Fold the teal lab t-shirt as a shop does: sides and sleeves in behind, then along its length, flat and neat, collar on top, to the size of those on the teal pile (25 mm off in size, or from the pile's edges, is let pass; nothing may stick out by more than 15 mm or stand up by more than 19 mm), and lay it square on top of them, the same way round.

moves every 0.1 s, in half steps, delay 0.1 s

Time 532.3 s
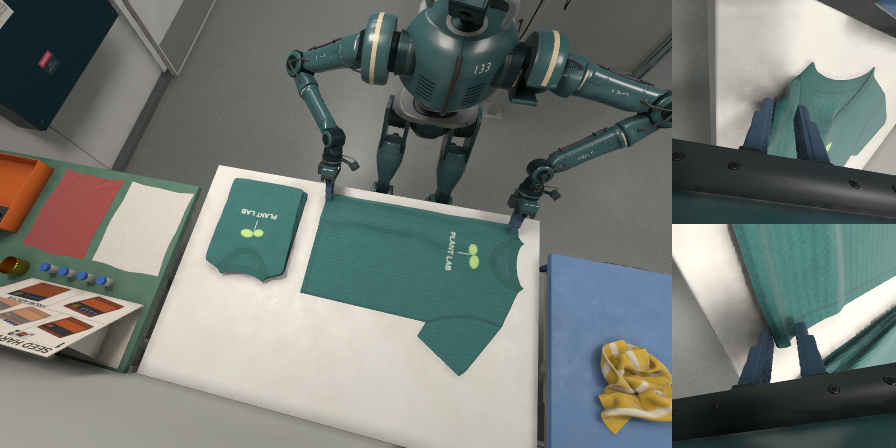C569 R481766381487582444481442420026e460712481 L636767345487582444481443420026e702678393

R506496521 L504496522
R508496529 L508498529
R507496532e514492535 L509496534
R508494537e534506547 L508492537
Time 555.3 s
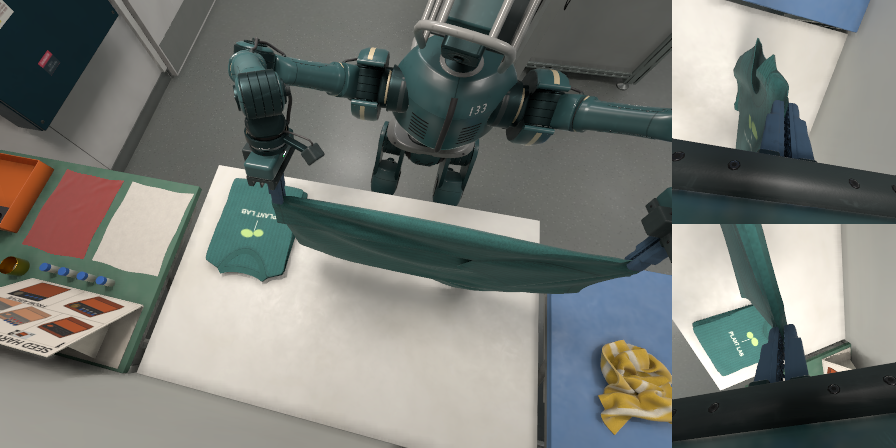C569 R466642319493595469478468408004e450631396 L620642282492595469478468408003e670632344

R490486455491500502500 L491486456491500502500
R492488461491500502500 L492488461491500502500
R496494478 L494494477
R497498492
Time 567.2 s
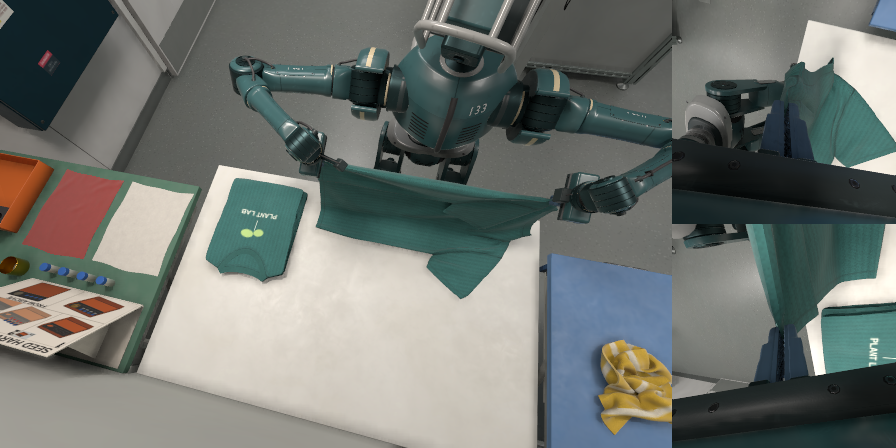C569 R480702379509592538479539410004e435662420 L635703343509592538479539410003e694664360

R504514522504500499500 L506514521504500499500
R504518522504500499500 L506518521504500499500
R504522522504500499500 L505522519506500498500
R501526512 L503526510
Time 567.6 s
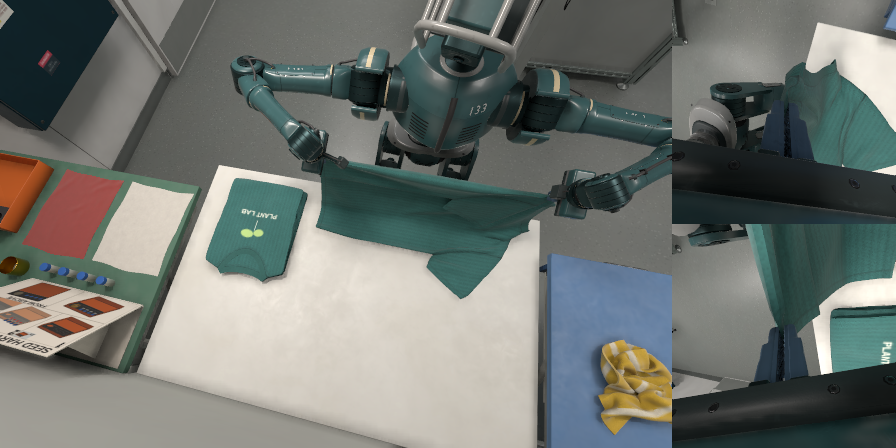C569 R481705383509591540479541411004e435664422 L636706347509591540479541411003e695666362

R499528498 L499528498
R496528485 L497526487
R494524479 L496524478
R495522474 L495522474
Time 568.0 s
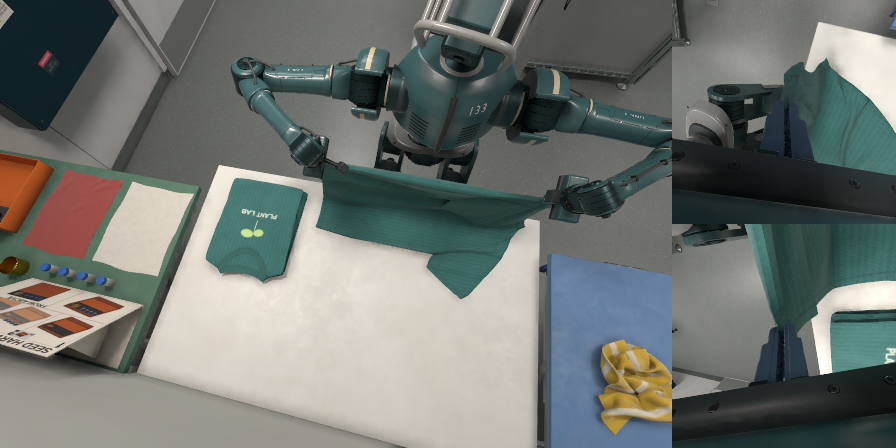C569 R481712382510591541479542412004e434665422 L636712345510590541479543412003e694667361

R492520471e502486476 L492520471
R493522468503500500500e501482472 L493520468
R493522468 L493522468
R492524471 L494524469503500500500
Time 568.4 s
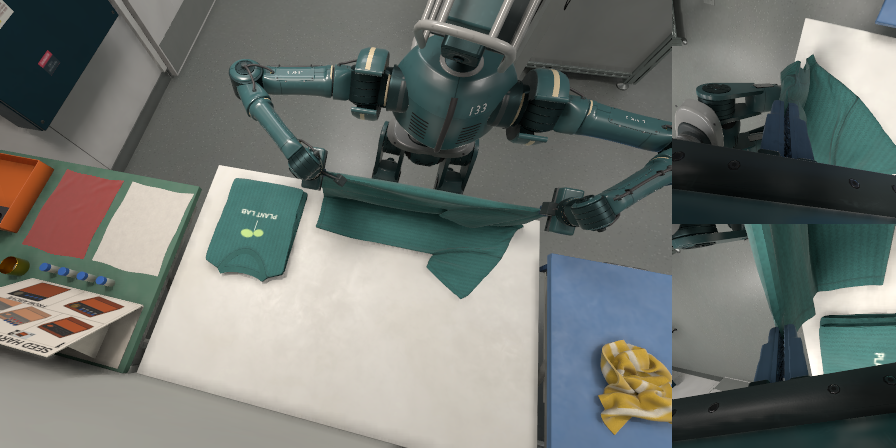C569 R479716375510590542479543412004e435662416 L634717339510590541479543412003e692665357

R492524471502500499500 L494524469e485488474
R493524468 L493524468502500499500e485484474
R491526466 L493524468502500499500
R493526468501500502500 L493526468
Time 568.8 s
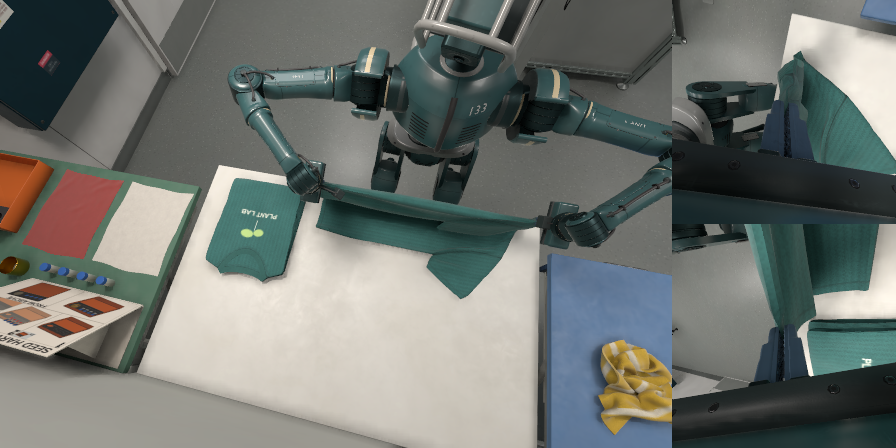C569 R478721369510590543479544413004e435661411 L633721333510590543479544413003e689663352

R494526469 L493526468
R493528468 L493526468
R491528466502500499500 L493528468502500499500
R491528466 L493528468
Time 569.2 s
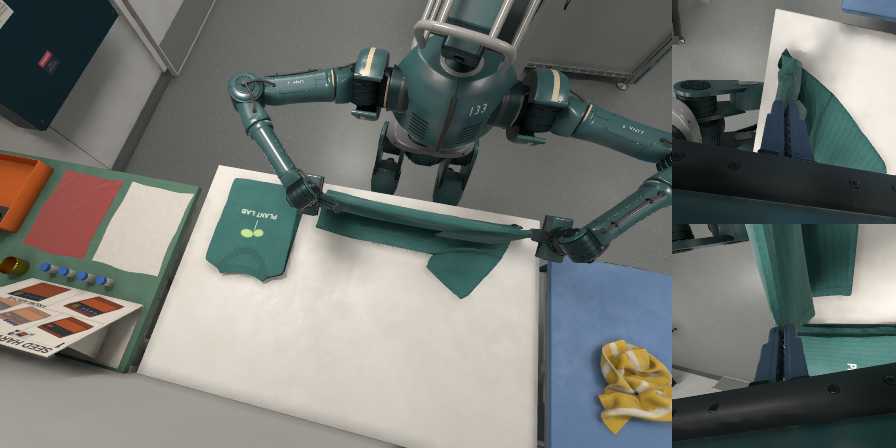C569 R476727363510589544479545413004e436661404 L631727326511589544479545413003e686662346

R493528468 L493528468
R491530469 L493528468501500502500
R493528468500500500500e512500463 L491528466
R493528468503500500500e513498462 L491528466502500499500
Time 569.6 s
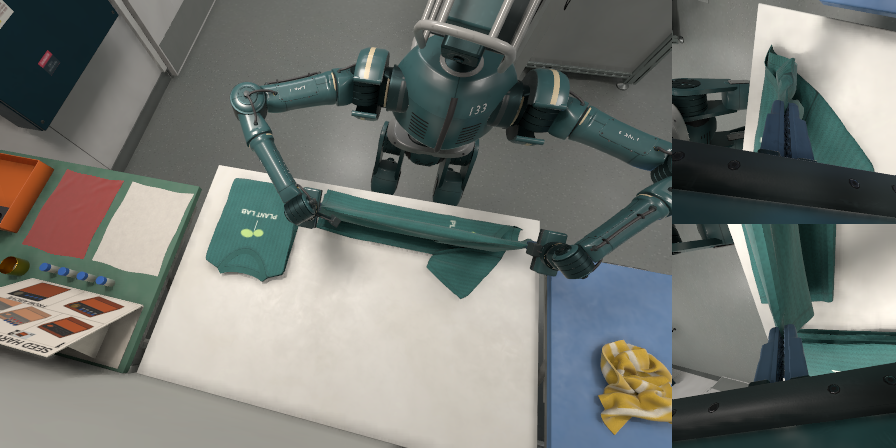C569 R475733356511589544479545413004e438662397 L629733320510589545479546414003e681663341

R494526469 L494526469
R495518481 L498516481
L499506493
L500500500
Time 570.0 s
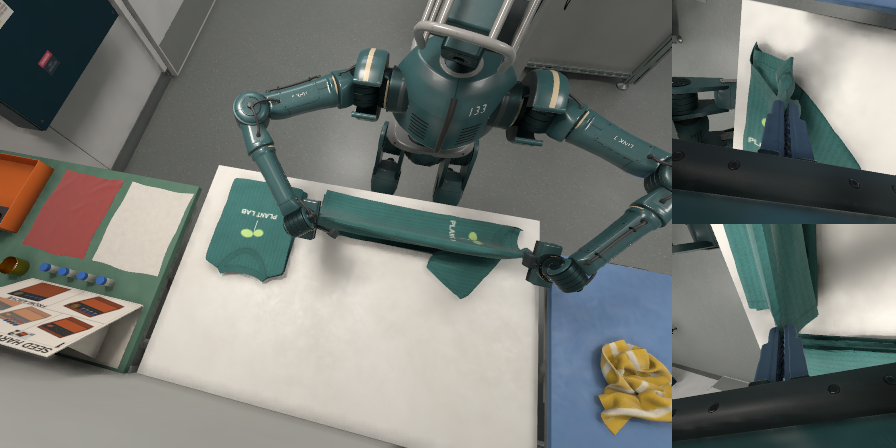C569 R474737351511588545479547414004e440662390 L628738314511588545480547414003e676664336

hold
hold
hold
hold
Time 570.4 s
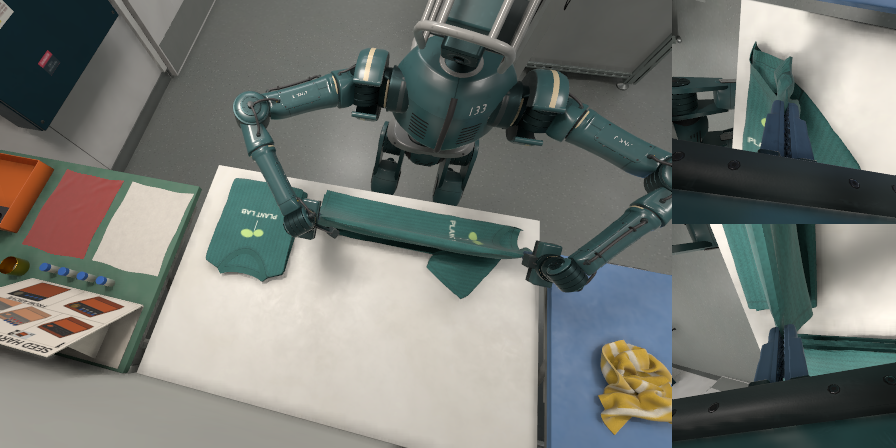C569 R474737351511589545479546414004e440662390 L628738314511589545480546414003e676664336

hold
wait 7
R498506494 L498506494e492494493
R496514488 L499514488
R496518485 L496518482
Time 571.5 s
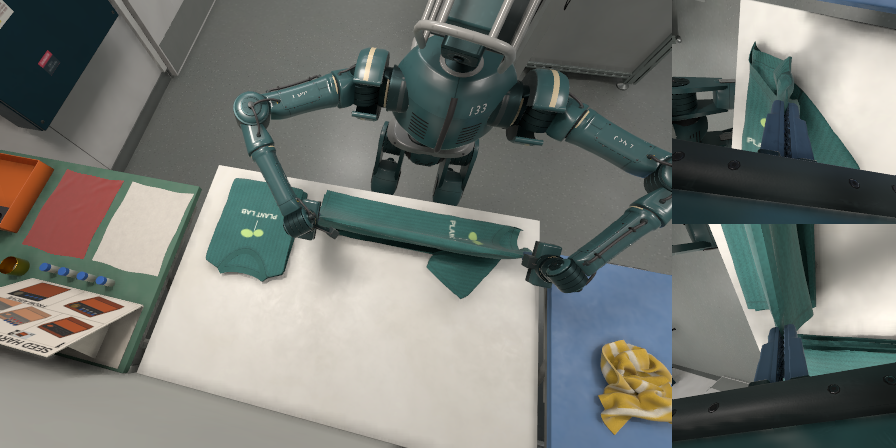C569 R473738350511589545479546414004e440662390 L628739314511589545480546414003e676663335

R496520482 L496520482
R495520481 L495520481
R494520479 L494520479
R494520477502500499500 L496520478503500500500
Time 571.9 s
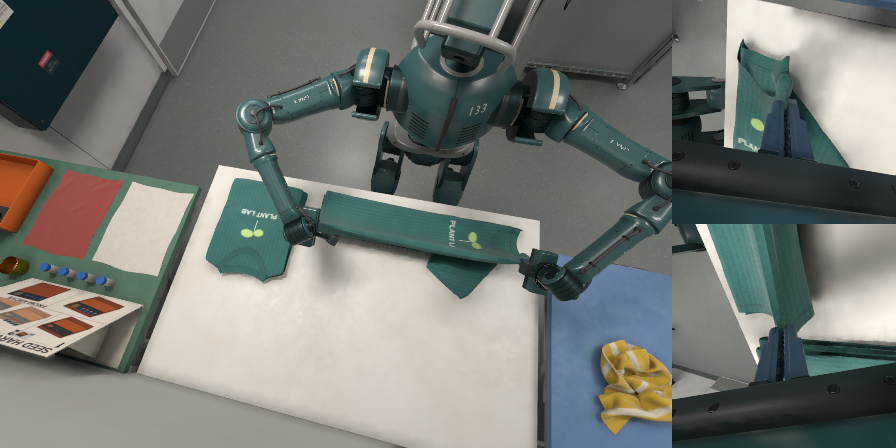C569 R472742346511588545479547414004e442664386 L627743310511588545480547414003e673664332

R496522475 L494520477
R495522474 L495522474
R492522473 L493522472
R493520472503500500500 L492522471502500499500
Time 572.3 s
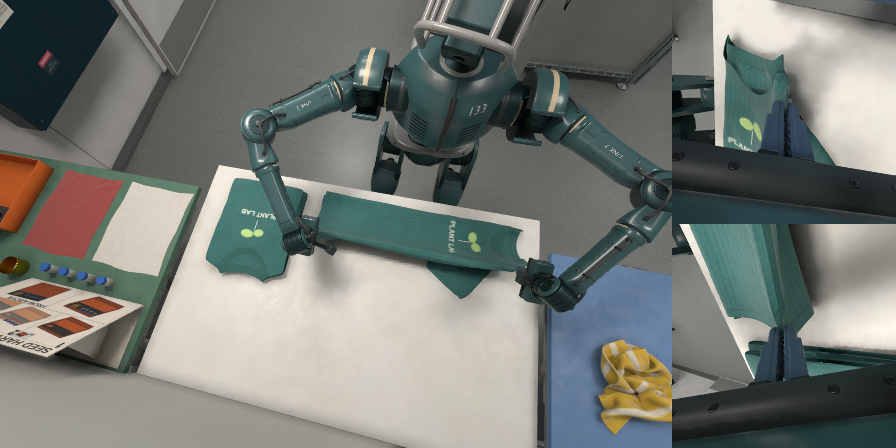C569 R471747341511588546479547414004e444666381 L626747305511588547480548415003e668667329

R493520472 L492520471
R494522469 L492522471
R492522471 L494522469502500499500
R492522471502500499500 L494522469
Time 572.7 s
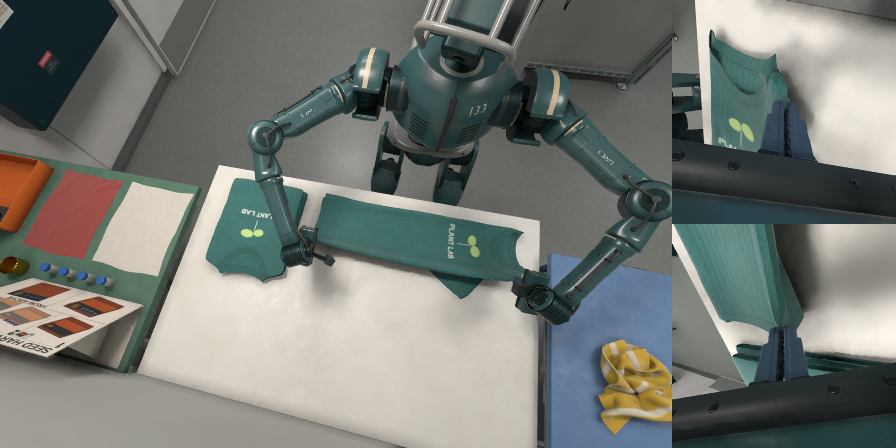C569 R470752334511587547479549415004e449670373 L624753298512587548480549415003e661671324

R492522471 L492522471e466512483
R494524469 L492522471500500500500
R492522471501498502500 L495522471
R493520472 L495522471
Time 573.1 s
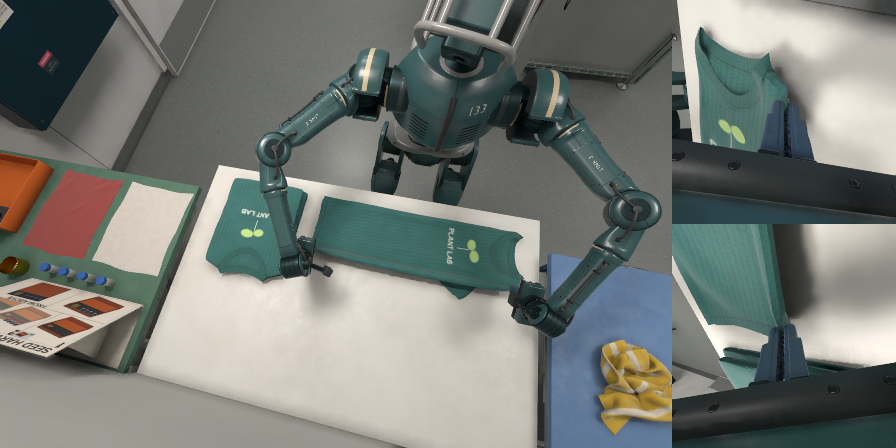C569 R468756329512587548480550416004e452674369 L623757292512587548480550416003e655673321

R493520472 L493520472
R493520472 L493520472500500500500
R494520477 L493518475
R496512485 L495512484
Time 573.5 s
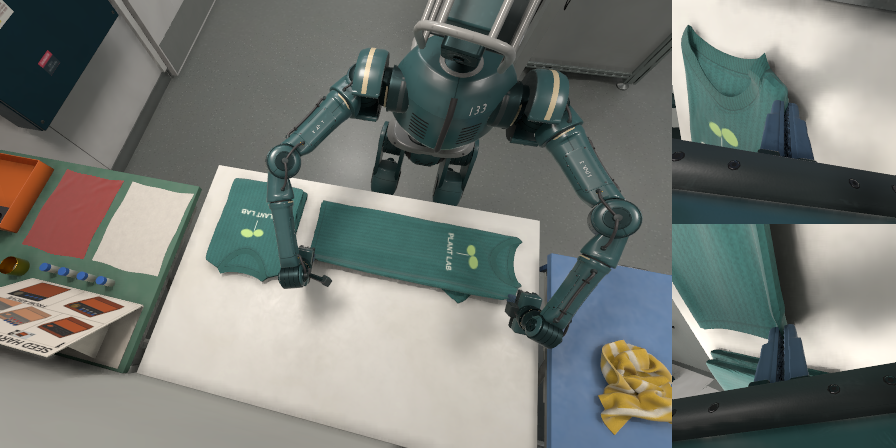C569 R467760323511587549480550416004e458678363 L622761286512587548480550416003e649678318

R498504494
L502500499500500500500
hold
hold
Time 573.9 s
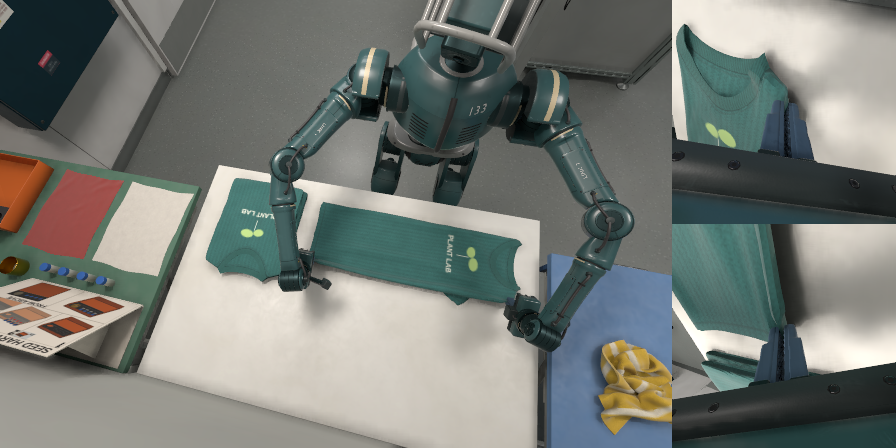C569 R467761321511587549480550416004e460680361 L621762285511587548480550416003e646680318

hold
hold
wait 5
R502490506 L501488507
R503480513 L503478513
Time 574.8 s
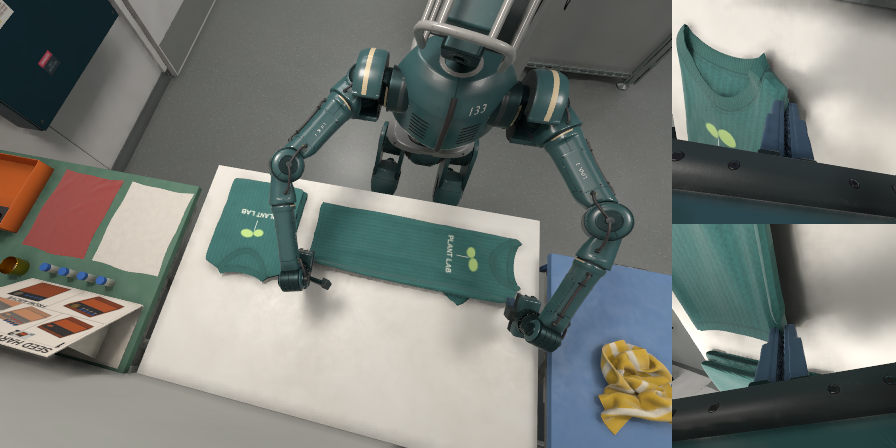C569 R466761321511587549480550416004e460680361 L621762285511587548480550416003e646680318

R504470518497500500500 L504470518498500501500
R503468520e474466523 L506470521e529470511
R504466522 L506466521498500501500
R506464523500500500500 L506464523
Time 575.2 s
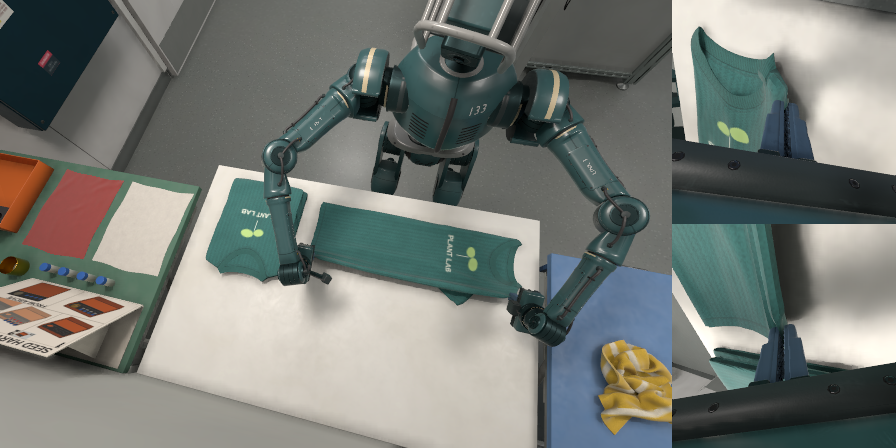C569 R467756325511588547480548415004e455675365 L622757288511587547480549415003e652675319

R506462523 L507462525499500498500
R507460525498500501500 L507460525
R505458526 L507458525500500500500
R505458526 L505458526
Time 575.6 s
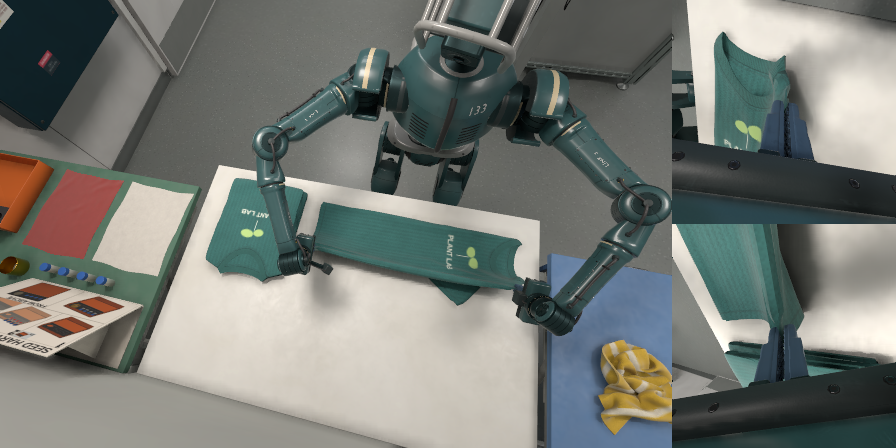C569 R469747330510588546479547414004e449667373 L623748294511588546480547414003e660668324

R505458526 L505460526498500501500
R505460526500500500500 L507462525e529476521
R505462526 L507462525e526476520
R506464523500500500500 L507462525e522478518
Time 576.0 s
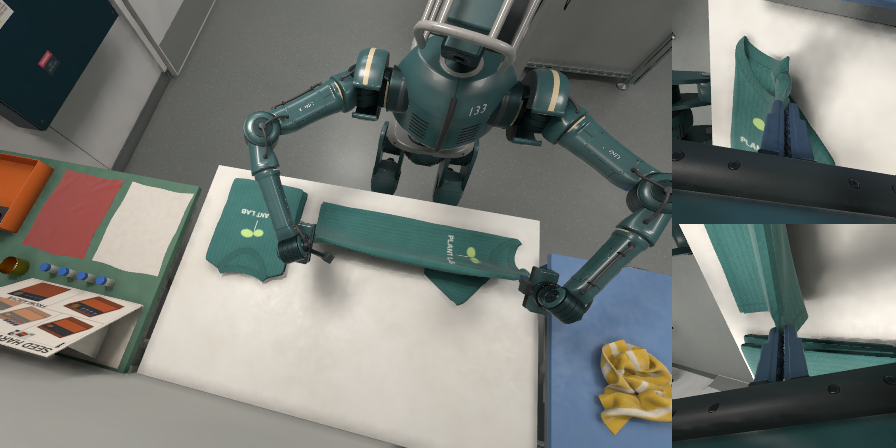C569 R470738336510589545479546414004e446663379 L625739299510589545480546414003e666663328

R504466522 L506466523500500500500
R504468522500500500500 L506468521
R506472521 L505472519
R504476518500500500500 L505476516499500498500
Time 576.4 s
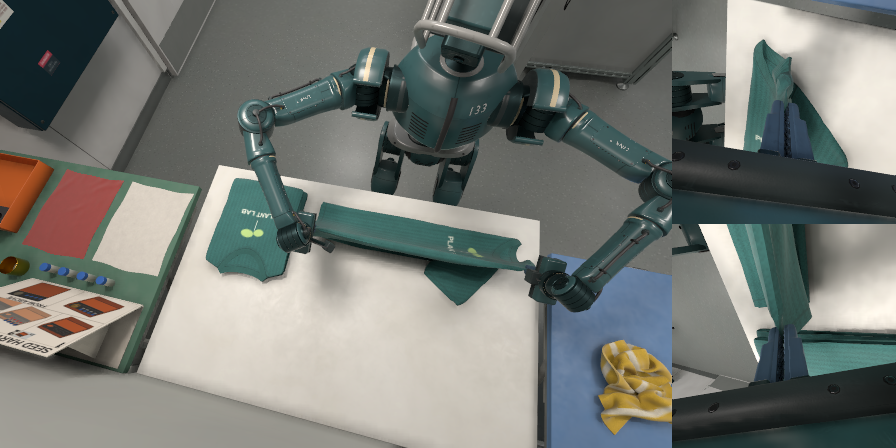C569 R471732340510589545479546414004e444660383 L626733303510589544479546413003e670661331

R502486509500500500500 L503486510
R500494503
hold
hold
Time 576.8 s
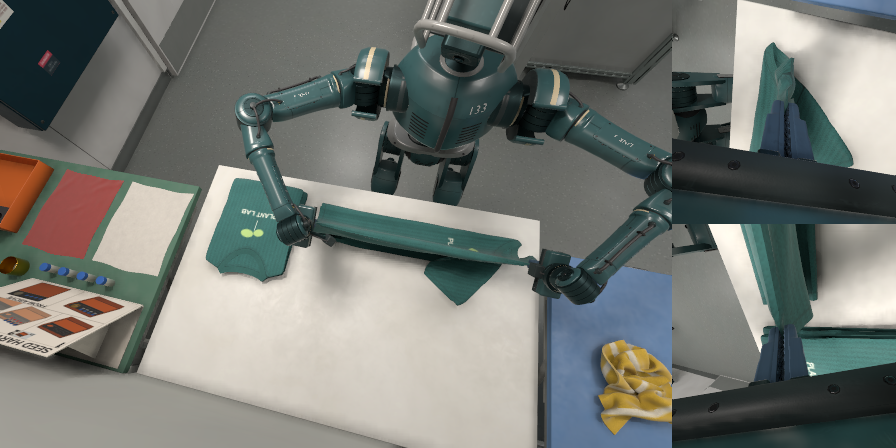C569 R471729342510589544479545413004e443659386 L626730306510589544480545413003e672660333

hold
hold
hold
hold
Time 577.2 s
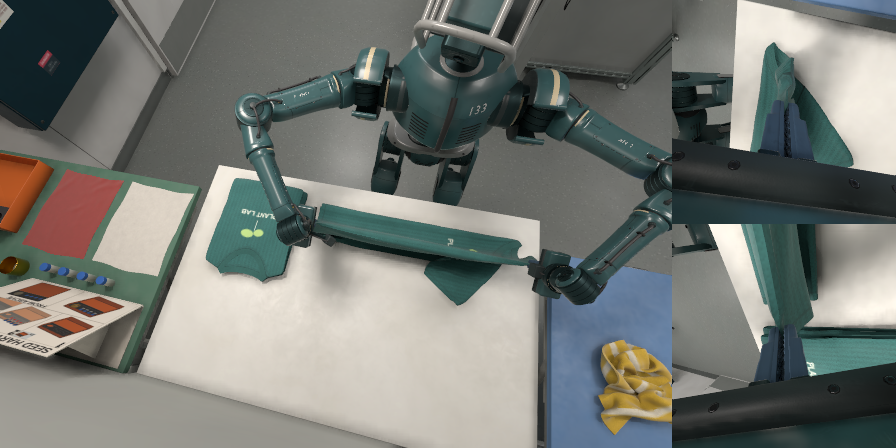C569 R471729342510589544479545413004e443659386 L626730306511589544480545413003e672660333

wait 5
B506500500
B517500500
B525500500
B523500500
